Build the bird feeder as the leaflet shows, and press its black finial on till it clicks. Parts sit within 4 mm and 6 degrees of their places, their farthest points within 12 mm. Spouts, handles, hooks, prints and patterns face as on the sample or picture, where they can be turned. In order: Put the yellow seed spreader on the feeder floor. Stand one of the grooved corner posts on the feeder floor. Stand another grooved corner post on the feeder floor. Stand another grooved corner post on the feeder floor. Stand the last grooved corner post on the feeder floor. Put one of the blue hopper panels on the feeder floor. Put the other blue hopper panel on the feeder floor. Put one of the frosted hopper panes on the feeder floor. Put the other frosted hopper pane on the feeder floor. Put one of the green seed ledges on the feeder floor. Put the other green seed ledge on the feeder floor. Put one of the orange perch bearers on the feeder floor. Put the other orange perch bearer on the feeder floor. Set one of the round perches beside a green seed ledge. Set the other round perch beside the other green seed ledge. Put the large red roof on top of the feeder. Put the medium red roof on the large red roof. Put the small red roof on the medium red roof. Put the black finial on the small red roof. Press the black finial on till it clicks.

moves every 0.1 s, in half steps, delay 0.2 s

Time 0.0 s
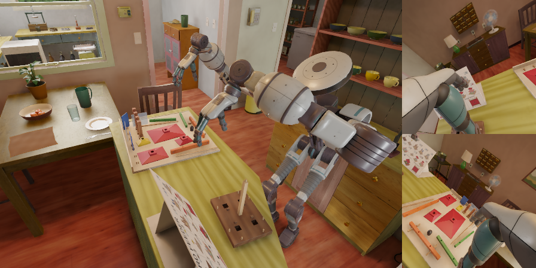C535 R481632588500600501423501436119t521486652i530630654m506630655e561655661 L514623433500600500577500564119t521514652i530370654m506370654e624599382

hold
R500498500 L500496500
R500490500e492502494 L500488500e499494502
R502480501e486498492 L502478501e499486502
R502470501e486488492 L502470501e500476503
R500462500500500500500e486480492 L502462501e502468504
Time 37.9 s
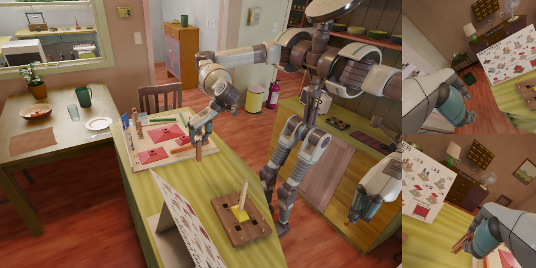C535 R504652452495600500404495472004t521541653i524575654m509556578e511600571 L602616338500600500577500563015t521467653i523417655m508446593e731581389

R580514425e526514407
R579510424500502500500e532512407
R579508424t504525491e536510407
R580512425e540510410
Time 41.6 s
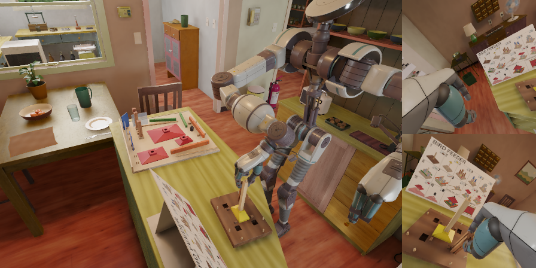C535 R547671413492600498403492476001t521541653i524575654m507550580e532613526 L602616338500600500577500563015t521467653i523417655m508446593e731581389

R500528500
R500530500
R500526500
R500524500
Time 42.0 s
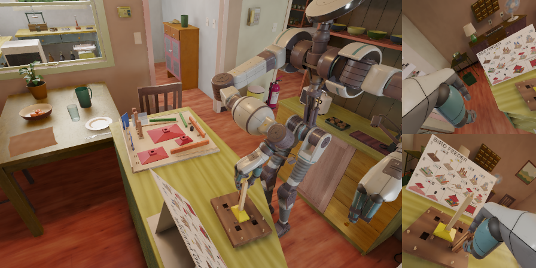C535 R547675413492600498403491476001t521542652i524576654m507550580e532615526 L602616338500600500577500563015t521467653i523417655m508446593e731581389

R500522500
R497514500e498498499
R497506500
R498506499
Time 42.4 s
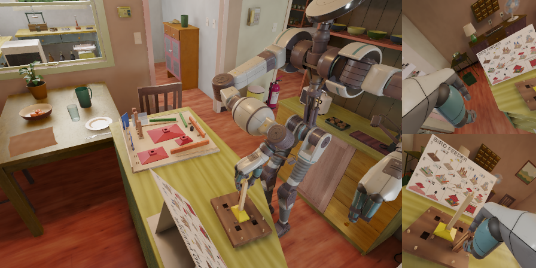C535 R547674413491600498403491476000t521542652i524576654m507550580e532615526 L602616338500600500577500563015t521467653i523417655m508446593e731581389

R500506500
hold
hold
Rt503519494i503481494
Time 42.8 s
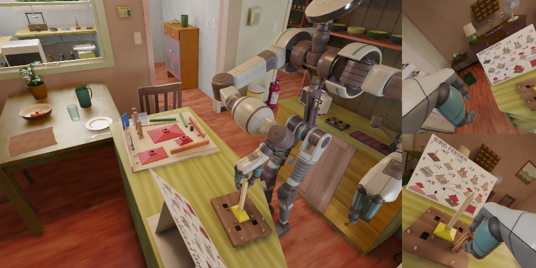C535 R547674413492600498403491476000t521542652i524576654m507550580e532614526 L602616338500600500577500563015t521467653i523417655m508446593e731581389

Rt501506498i501494498
Rt500499500i500501500
hold
Rt500499500
Ri500501500
Rt500497500i499502500
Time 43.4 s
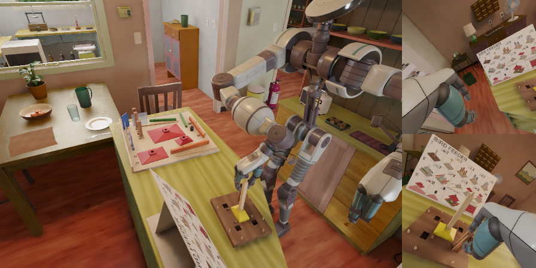C535 R547675413492600498403492476003t521540653i524578655m507550580e532614526 L602616338500600500577500563015t521467653i523417655m508446593e731581389

Rt500494500i499505500m501501504
Rt500493501i499505500m501501506
Rt501496501i500503500m501501507
Rt500499500m500502505
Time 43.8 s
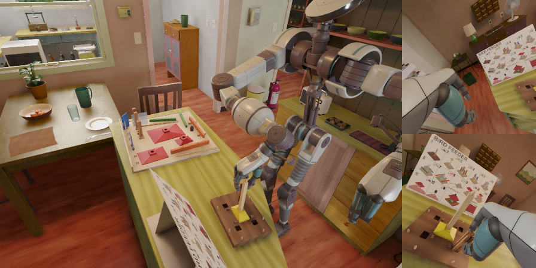C535 R547675413492600499403492476011t521535653i523582655m508550583e532614526 L602616338500600500577500563015t521467653i523417655m508446593e731581389

Rm500501504
R500498500m500503505
R500480500
R500460500m500503503
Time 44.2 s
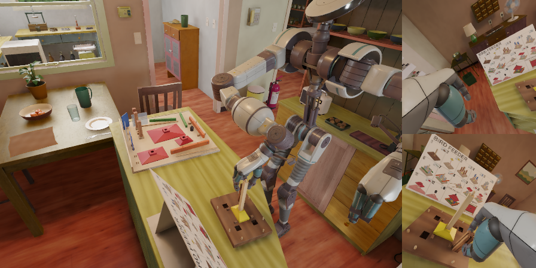C535 R547674413492600499403492476014t521534653i523583655m508552590e532614526 L602616338500600500577500563015t521467653i523417655m508446593e731581389

R499440502e491468498
R491430508e485462504
R465442531e469468535
R437466555498500499500e454482568
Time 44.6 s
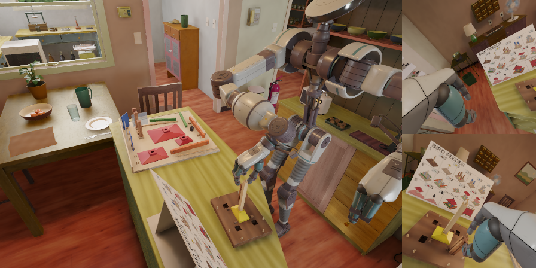C535 R546663414492600498403491476015t521534653i523583655m508554592e530608526 L602616337499600500577500563015t521467653i523417655m508446593e731581389

R419484572497500498500e449490589
R413496577497498498500e452496599
R414500576497498498500e458496601
R417502575e463496600
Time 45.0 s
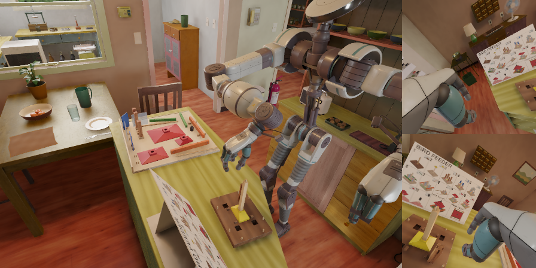C535 R528658430493600496403492476015t521534653i523583655m508555592e520606544 L601616338500600500577500563015t521467653i523417655m508446593e731581389

R418502574498500499500e469496599
R418502574497498498500e473496600
R417500575e478494601
R416500577497500498500e483494597
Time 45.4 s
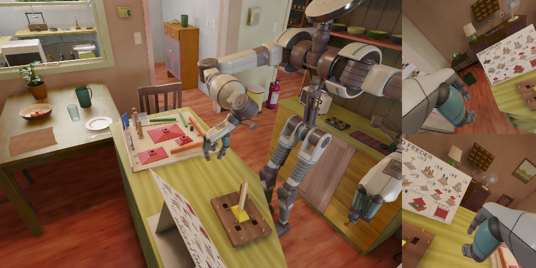C535 R510658446494600494404493475015t521534653i523583655m508555592e513605566 L602616337499600500577500563015t521467653i523417655m508446593e731581389

R414500576497500498500e488494596
R415500574e492494594
R417500575498498499500e498494590
R417502575497498498500e499494589
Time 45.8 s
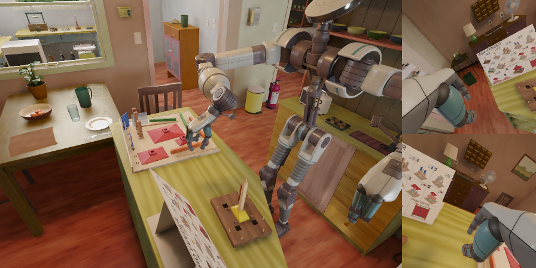C535 R492658463495600492404494474015t521534653i523583655m508555592e510603587 L602616338499600500577500563015t521467653i523417655m508446593e731581389

R415502574e502492584
R417502575497500498500e506494579
R415496574e510492577
R417502575498498499500e512492571
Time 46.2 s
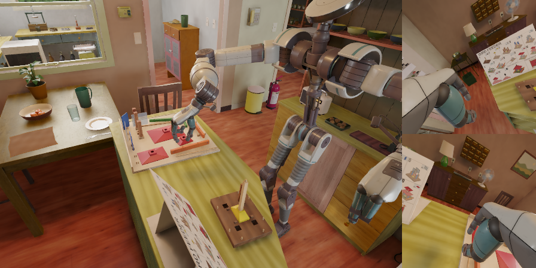C535 R474658480497600490404495474015t521534653i523583655m508555592e510601605 L602615338499600500577500563015t521467653i523417655m508446593e731581389

R417502575496498499500e513492567
R417502575e512494564
R416502577497500498500e511494556
R415500574e513494550
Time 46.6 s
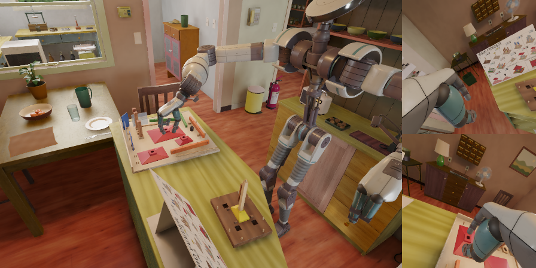C535 R458658494498599489404495473015t521534653i523583655m508555592e513600619 L602616338500600500577500563015t521467653i523417655m508446593e731581389

R415496574497498500500e512492544
R417498575496498499500e513492540
R417502575e511496533
R415498574497500500500e508496526
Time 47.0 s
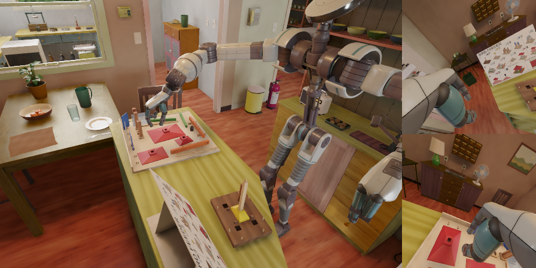C535 R438658513500599486404496472015t521534653i523583655m508555592e516598629 L602616338500600500577500563015t521467653i523417655m508446593e731581389

R417504575498500499500e507498520
R418504574496500499500e506498515
R425512567e504502508
R437528558497500500500
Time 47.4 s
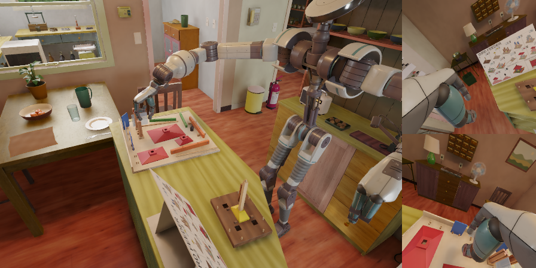C535 R422658527501599485404497471015t521534653i523583655m508555592e517597633 L602615338499600500577500563015t521467653i523417655m508446593e731581389

R463538533
R486534509
R500522500
hold
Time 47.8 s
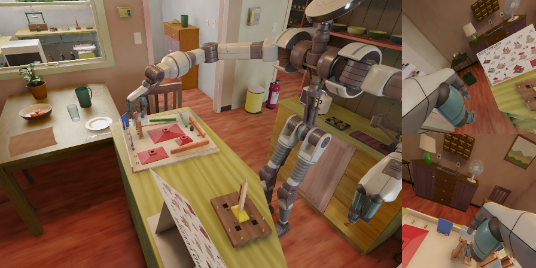C535 R413666535502599483404497471015t521534653i523583655m508555592e518600633 L602616338500600500577500563015t521467653i523417655m508446593e731581389

R501498498
hold
hold
hold
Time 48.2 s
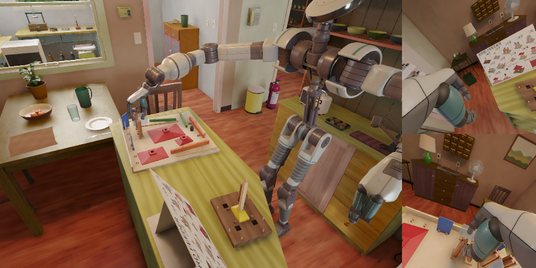C535 R414666535501599483404496471015t521534653i523583655m508555592e518601633 L602616338500600500577500563015t521467653i523417655m508446593e731581389

R500508497
R498518496501498498500
R498528496
R500528497
